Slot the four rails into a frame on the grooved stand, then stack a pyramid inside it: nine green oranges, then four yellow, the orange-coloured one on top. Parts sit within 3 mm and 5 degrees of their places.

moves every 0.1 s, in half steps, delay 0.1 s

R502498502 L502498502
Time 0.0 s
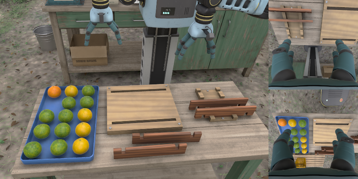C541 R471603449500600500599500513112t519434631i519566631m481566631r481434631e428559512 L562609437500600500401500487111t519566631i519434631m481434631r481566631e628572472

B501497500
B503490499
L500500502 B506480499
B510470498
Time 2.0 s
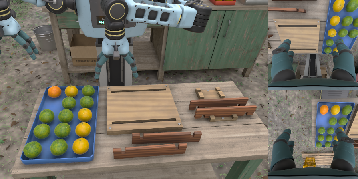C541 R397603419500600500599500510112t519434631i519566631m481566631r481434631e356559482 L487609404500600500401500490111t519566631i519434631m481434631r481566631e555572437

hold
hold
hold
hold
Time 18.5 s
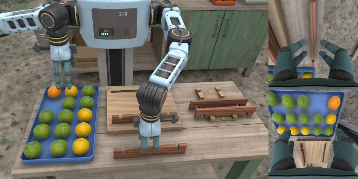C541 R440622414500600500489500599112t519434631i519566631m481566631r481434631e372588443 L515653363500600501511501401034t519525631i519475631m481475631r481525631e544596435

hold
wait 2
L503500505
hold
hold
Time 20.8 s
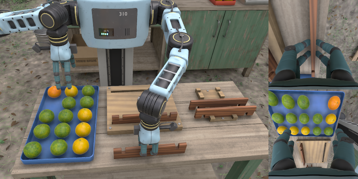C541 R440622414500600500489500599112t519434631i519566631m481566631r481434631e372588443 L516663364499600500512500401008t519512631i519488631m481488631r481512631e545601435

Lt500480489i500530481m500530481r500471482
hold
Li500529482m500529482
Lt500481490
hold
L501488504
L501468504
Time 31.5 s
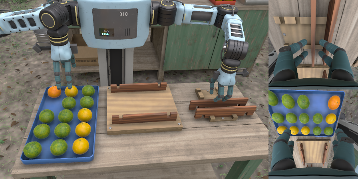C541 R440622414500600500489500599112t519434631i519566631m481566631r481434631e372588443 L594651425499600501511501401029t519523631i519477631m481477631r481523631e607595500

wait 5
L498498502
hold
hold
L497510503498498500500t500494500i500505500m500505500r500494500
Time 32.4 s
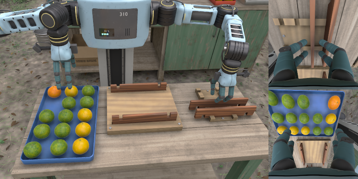C541 R440622415500600500489500599112t519434631i519566631m481566631r481434631e372588443 L594652425500600500511500401029t519523631i519477631m481477631r481523631e607595500

L497522505
L499534506t500494500i500505500r500494500
L499536506500498500500t500494500i500505500m500505500r500494500
L499532504t500494500i500505500m500504500r500494500
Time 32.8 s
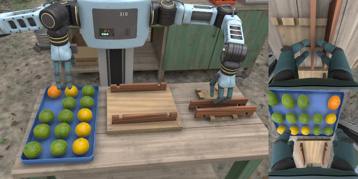C541 R440622415500600500489500599112t519434631i519566631m481566631r481434631e372588443 L594655425500600500512500401018t519516631i519482631m481482631r481518631e607595501

L500522502t500494500i500505500m500504500r500494500
Lt500494500i500505500m500504500r500494500
Lt500499499i500505500m500505500r500494499
Lt500500499i500500499m500499500r500494500
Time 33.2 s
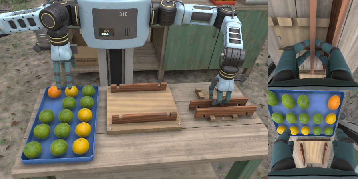C541 R440622415500600500489500599112t519434631i519566631m481566631r481434631e372588443 L594659425500600500512500401009t519511632i519486632m481485631r481511632e607596500

Lt500490496i500512495m500511496r500488495
Lt500482492i500523489m500522489r500478488
Lt500478488i500532481m500532481r500470480
hold
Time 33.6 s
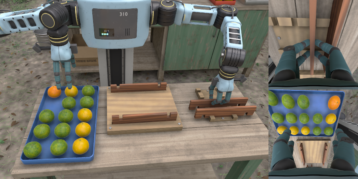C541 R440622414500600500489500599112t519434631i519566631m481566631r481434631e372588443 L594659425500600500512500401006t519509631i519486631m481486631r481509631e607596500

Lt500480489r500472482
L497488503
L497468503
L495436503
L489402502500502500500
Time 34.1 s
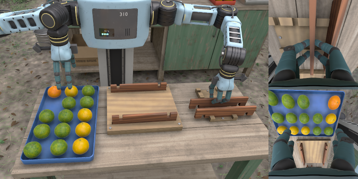C541 R440622414500600500489500599112t519434631i519566631m481566631r481434631e372588443 L594655425500600500512500401005t519508630i519487631m481486631r481508631e607595501

L467394501500512500500
L436410500500526500500
L408440498500540498500
Re500500502 L392468499500546498500e495492456
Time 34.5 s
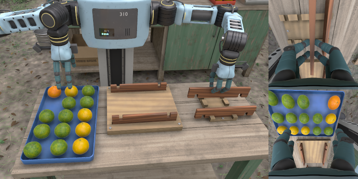C541 R440622415500600500489500599112t519434631i519566631m481566631r481434631e372588443 L586641425500600499501499400005t519508630i519487631m481486631r481508631e607594499

L384488499500550500500e493492449
L382496498500550500500e492492443
L382498498502550500500e488492436
L380500498502550500500
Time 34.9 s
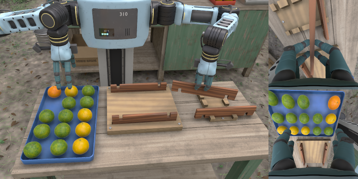C541 R440622414500600500489500599112t519434631i519566631m481566631r481434631e372588443 L570639424501600499477500403005t519508630i519487631m481486631r481508631e606593493

L379500500502550500500
L381500500500550502500
L381500500500550502500
L382500498500550502500
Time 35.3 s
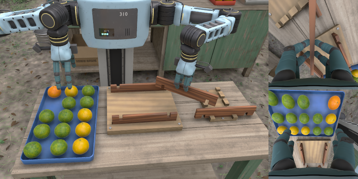C541 R440622414500600500489500599112t519434631i519566631m481566631r481434631e372588443 L551639424501600500451501413005t519508630i519487631m481486631r481508631e603592481

L382500498500550502500
L382500498500550500500
L382500498500550500500t500481490i500532481
L382500498500550500500e433490414
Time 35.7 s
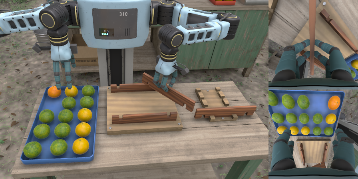C541 R440622414500600500489500599112t519434631i519566631m481566631r481434631e372588443 L529640423502600500426501433005t519508630i519487631m481486631r481508631e594592463

L382500498500550502500
L382498498500550502500
L384498499500550502500
L383498501500550502500
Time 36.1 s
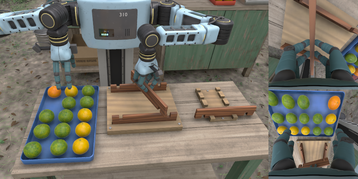C541 R440622414500600500489500599112t519434631i519566631m481566631r481434631e372588443 L513640423502600500412501453005t519508630i519487631m481486631r481508631e584591452

L384500499500550500500
L385500499500548500500
L404506499500542500500
L432516501500530502500
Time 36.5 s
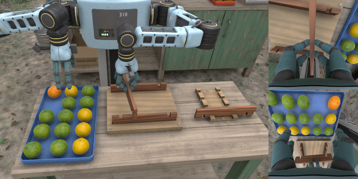C541 R440622414500600500489500599112t519434631i519566631m481566631r481434631e372588443 L494640423502600500402502479005t519508630i519487631m481486631r481508631e569590442

L461522500500518502500
L484520500
L496512501
hold
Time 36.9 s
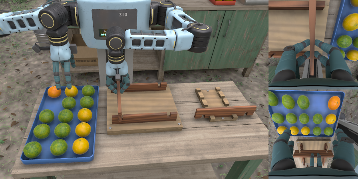C541 R440622414500600500489500599112t519434631i519566631m481566631r481434631e372588443 L487643422502600500401502489005t519508630i519487631m481486631r481508631e561592438

L502502502
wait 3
Lt500482491m500532481
hold
L503498503
hold
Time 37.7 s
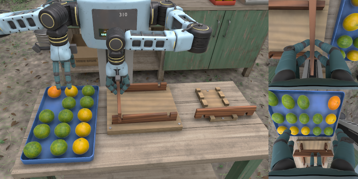C541 R440622414500600500489500599112t519434631i519566631m481566631r481434631e372588443 L487644422501600500401501489005t519509631i519487631m481487631r481508631e561592438

hold
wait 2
L503500503
L505504505500498500500
L507508506
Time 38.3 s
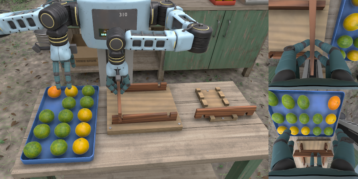C541 R440622414500600500489500599112t519434631i519566631m481566631r481434631e372588443 L487644422501600500401501489005t519509631i519487631m481487631r481508631e561592438

L505510505
L503512503
L502512502
L502514502
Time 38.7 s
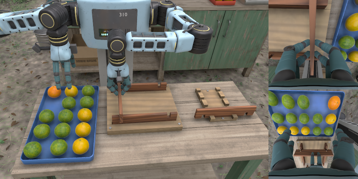C541 R440622414500600500489500599112t519434631i519566631m481566631r481434631e372588443 L488646423502600500401502488005t519509631i519487631m481487631r481508631e562593439

L502512502
L502514502
L502512502
L502514502
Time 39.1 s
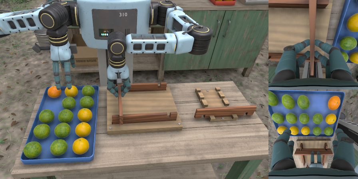C541 R440622414500600500489500599112t519434631i519566631m481566631r481434631e372588443 L488648423502600500401502488005t519509631i519487631m481487631r481508631e562594439

L502512502
L502512502
L502512502
L502512502
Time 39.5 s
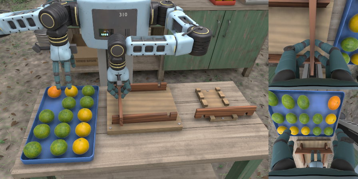C541 R440622414500600500489500599112t519434631i519566631m481566631r481434631e372588443 L488650423502600500401502488005t519509631i519487631m481487631r481508631e562595439

L502514502
L502514502
L502514502
L502512502
